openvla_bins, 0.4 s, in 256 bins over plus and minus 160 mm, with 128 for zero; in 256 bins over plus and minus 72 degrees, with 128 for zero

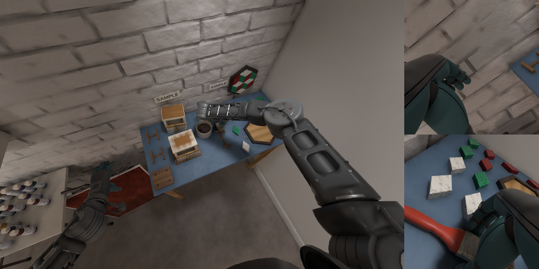R 103 -70 857, 0 43 90, 95 -29 14, 51, tips 14 13 124, 24 80 125, 6 80 125, -10 41 63. L -381 182 590, -15 13 98, 34 94 -7, 96, tips 15 12 123, 21 -106 124, 4 -106 125, -12 -107 122. Camera 738, 0 -48 -88

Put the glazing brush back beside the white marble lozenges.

128 127 125 128 128 128 134 128 128 128 128 128 128 128 128 128 128 128 128 128 128 128 128 128 128 255 128 128 128 128 128 128 128 128 128 128 128 128
